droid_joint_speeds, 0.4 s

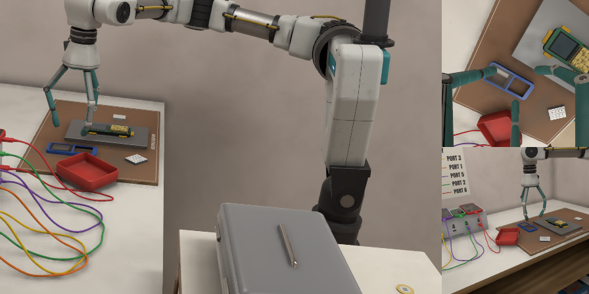R joints 99 23 -88 91 92 -92 -121, 656 -31 67, 1 1 -100, -99 -15 -1, 75, tips 0 -43 200, 38 22 200, -38 22 199. Torso joints 257. Base. Camera 305 1325 597, 0 -93 -36, -99 -6 15

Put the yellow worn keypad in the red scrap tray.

[0.00, 0.00, 0.00, 0.00, 0.01, -0.02, 0.01, 0.58, 0.000, 0.000, 0.000, 0.000, 0.000, 0.000, 0.000, 0.000, 0.000, 0.000, 0.000, 0.000, 0.000]
